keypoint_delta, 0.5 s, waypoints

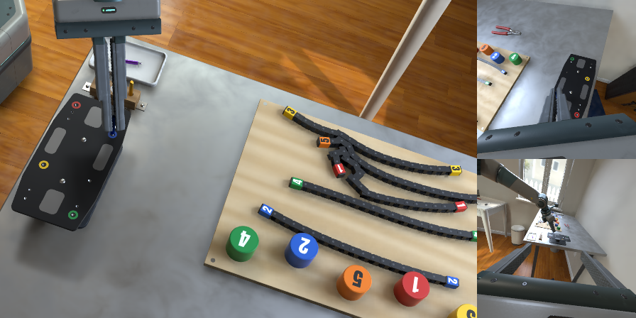R -464 597 703, 87 30 -40, -38 -12 -92, 128. L -25 756 528, 14 82 -56, -97 1 -23, 5. Camera 839, 16 83 53, 98 -19 0

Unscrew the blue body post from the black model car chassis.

R500500500 L473499485563501522546501536
